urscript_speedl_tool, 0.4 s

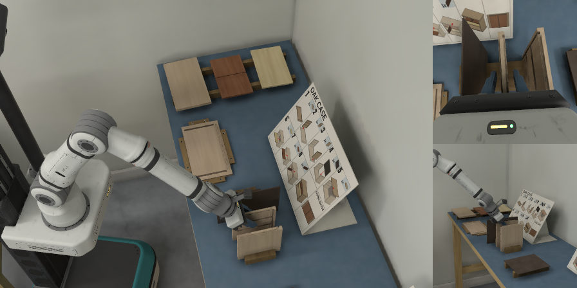R 47 1554 840, 56 82 13, 22 0 -98, 36. Base. Camera 1680, -3 81 59, 100 4 0

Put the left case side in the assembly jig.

speedl(in_tool([0.000, 0.000, 0.000, 0.00, 0.00, 0.00]), a=5)
rq_move(255)
set_base([0.000, 0.000, 0.000])
